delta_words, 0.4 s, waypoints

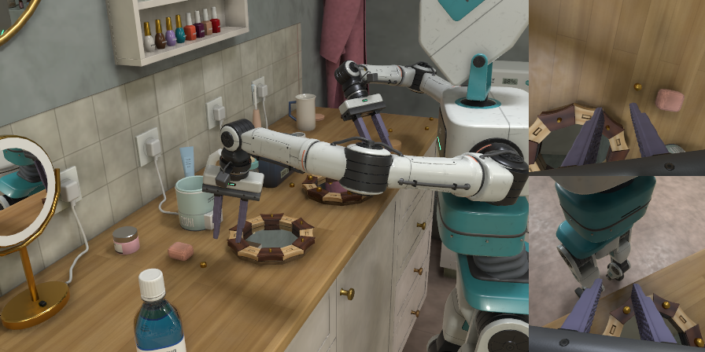R 310 582 1516, 30 76 -57, -88 0 -47, 47. L -117 633 1147, -17 98 12, -98 -18 11, 42. Base. Camera 715, -2 39 92, 100 5 0

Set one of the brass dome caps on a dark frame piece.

R right 0 L left 27 down 6 tipaway 6 ccw 25 tipright 2 B500500500
